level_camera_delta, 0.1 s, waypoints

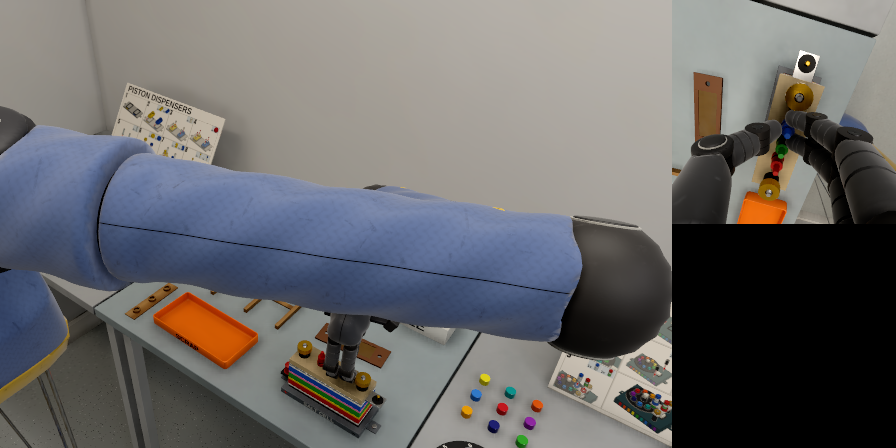R 80 821 731, 2 100 5, -36 6 -93, 3, tips 0 -14 177, 15 11 178, -15 13 178. Base. Camera 948, 4 56 83, 100 -7 0

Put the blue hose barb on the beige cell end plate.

R500501500500500500505t500497500i500503500m500503500 B500500500
